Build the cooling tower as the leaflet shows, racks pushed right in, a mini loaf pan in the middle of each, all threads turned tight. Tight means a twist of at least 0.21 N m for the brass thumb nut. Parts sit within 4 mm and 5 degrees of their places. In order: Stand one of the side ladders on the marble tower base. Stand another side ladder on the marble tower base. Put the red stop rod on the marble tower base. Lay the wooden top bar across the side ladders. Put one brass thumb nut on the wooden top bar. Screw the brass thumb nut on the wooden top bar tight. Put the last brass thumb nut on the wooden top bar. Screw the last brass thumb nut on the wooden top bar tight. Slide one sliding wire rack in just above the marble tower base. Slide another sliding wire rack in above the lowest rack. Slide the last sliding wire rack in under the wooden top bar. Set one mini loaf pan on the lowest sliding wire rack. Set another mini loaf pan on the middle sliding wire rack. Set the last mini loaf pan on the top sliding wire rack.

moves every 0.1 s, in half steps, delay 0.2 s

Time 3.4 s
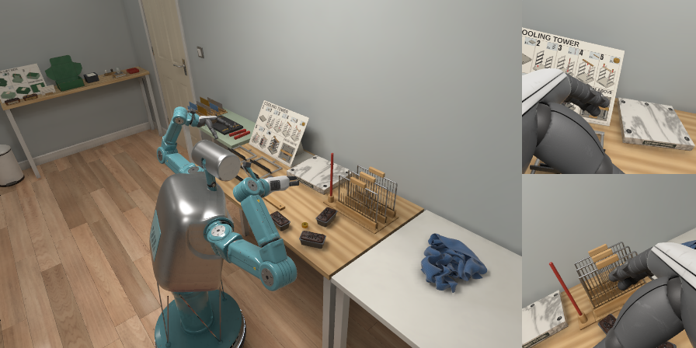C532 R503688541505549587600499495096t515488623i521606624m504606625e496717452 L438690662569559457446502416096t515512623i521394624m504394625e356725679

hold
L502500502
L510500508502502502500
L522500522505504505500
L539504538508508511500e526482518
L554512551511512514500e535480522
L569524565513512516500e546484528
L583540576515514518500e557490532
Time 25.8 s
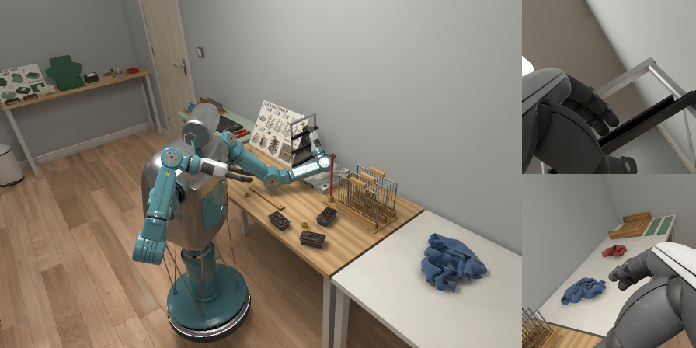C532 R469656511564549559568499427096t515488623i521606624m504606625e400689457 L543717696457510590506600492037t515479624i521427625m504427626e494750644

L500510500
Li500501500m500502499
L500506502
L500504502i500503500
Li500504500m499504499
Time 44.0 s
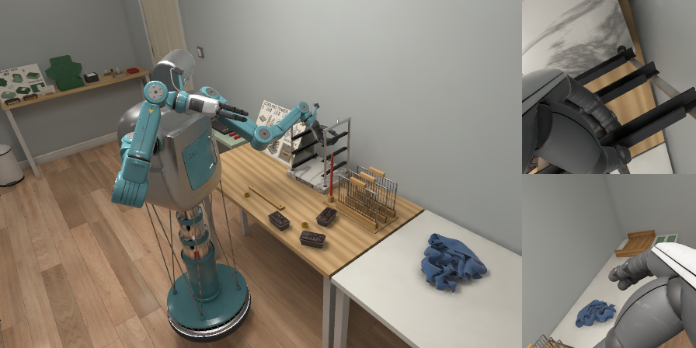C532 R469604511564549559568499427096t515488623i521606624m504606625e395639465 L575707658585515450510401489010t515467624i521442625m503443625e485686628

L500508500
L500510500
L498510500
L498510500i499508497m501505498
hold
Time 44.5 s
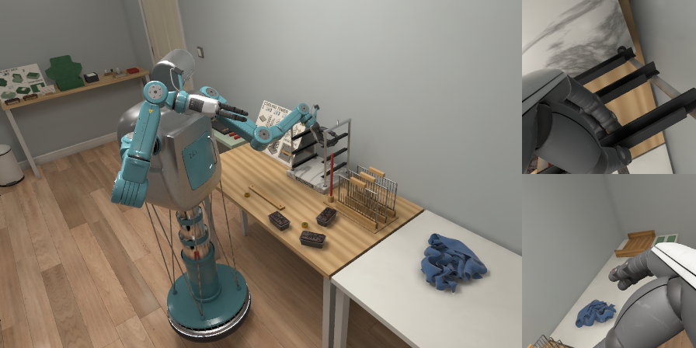C532 R469604511564549559568499427096t515488623i521606624m504606625e395639465 L575709658585514450510401489010t515468624i521443624m504444625e485686628

hold
L500500498
L500492498
L500486498
L500480500
hold
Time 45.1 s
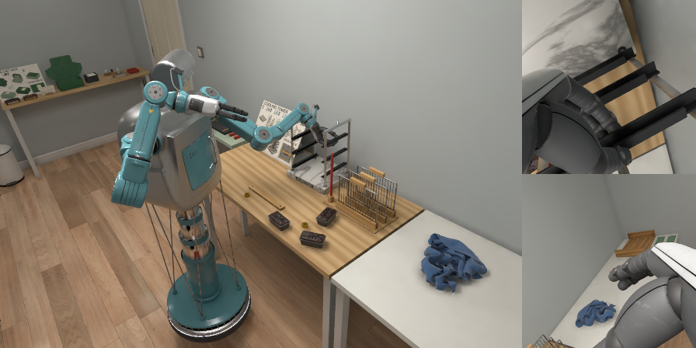C532 R469604511564549559568499427096t515488623i521606624m504606625e395639465 L575709658585514450510401489010t515468624i521443624m504443625e485686628

L500494500
hold
hold
L503498504500502500500
L505498507500504500500
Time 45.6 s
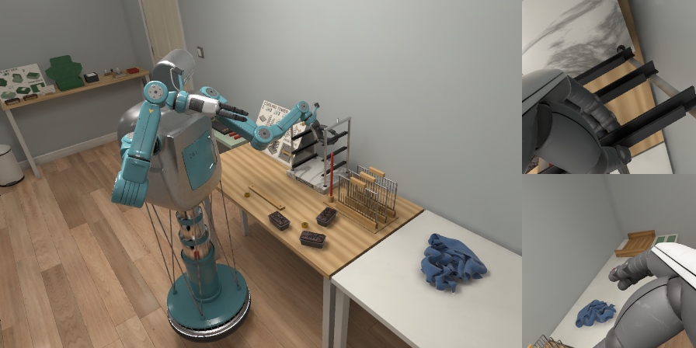C532 R469604511564549559568499427096t515488623i521606624m504606625e395639465 L575707658585515450510401489010t515467624i521442625m504443625e486685628

L505498507500504500500
hold
hold
hold
L498504500
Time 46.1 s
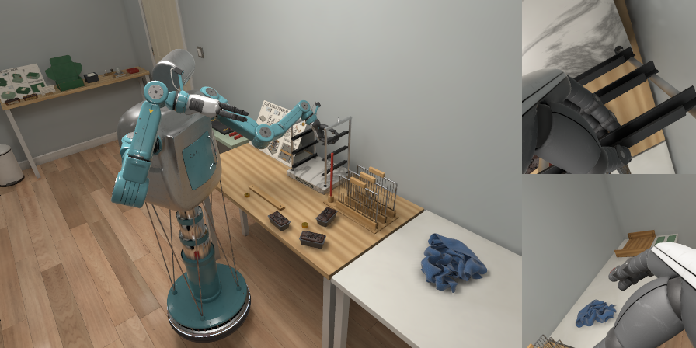C532 R469604511564549559568499427096t515488623i521606624m504606625e395639465 L576706659584515448510401489010t515467624i521442625m504443625e487685630

L498508502
L500510502
L500508502
L500508500
L500508500
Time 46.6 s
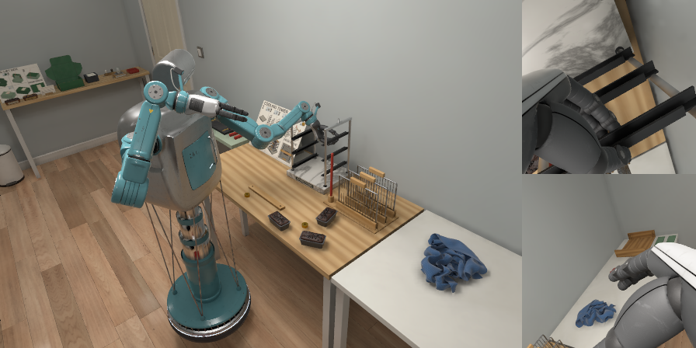C532 R469604511564549559568499427096t515488623i521606624m504606625e395639465 L576708659584515448510401489010t515467624i521442625m504443625e486685630

L500508500
L500510500
L500510500
hold
hold
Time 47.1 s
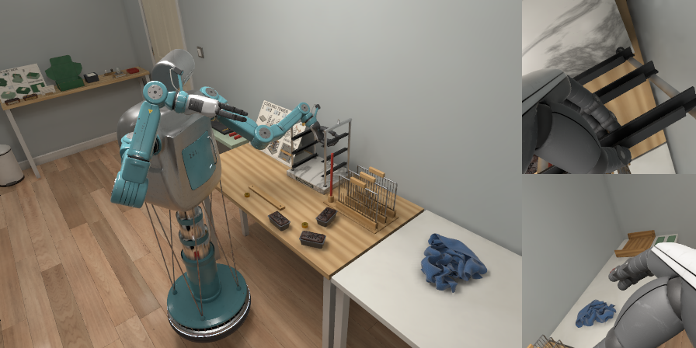C532 R469604511564549559568499427096t515488623i521606624m504606625e395639465 L576709659584514448510401489010t515468624i521442625m504443625e486686630

L500500502
L500492502
L502486502
L502480500
hold
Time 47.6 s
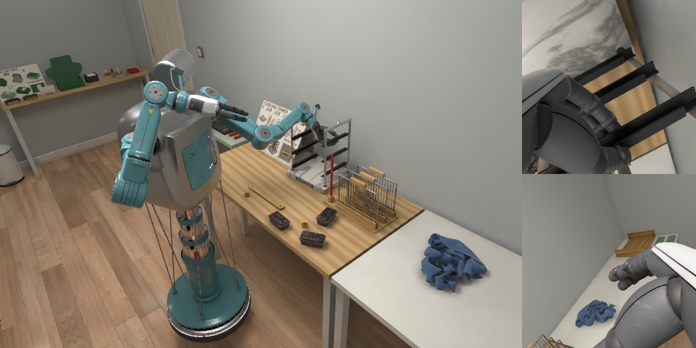C532 R469604511564549559568499427096t515488623i521606624m504606625e395639465 L576709659584515448510401489010t515467624i521442625m504443625e486686630

hold
L500500500
hold
hold
L500502500
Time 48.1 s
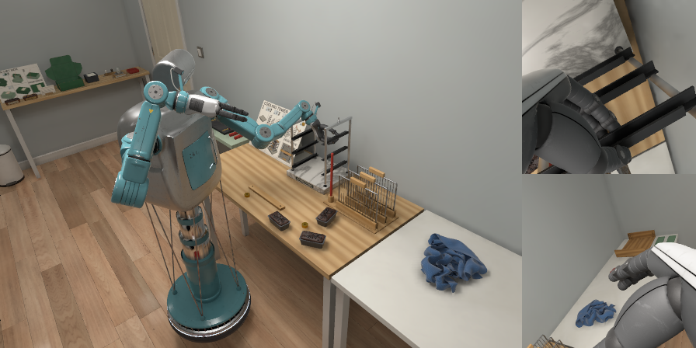C532 R469604511564549559568499427096t515488623i521606624m504606625e395639465 L576707659584515448510401489010t515467624i521442625m504443625e487685630

L502506502
L502510502500498500500
L500510502
L500510500
L500508500
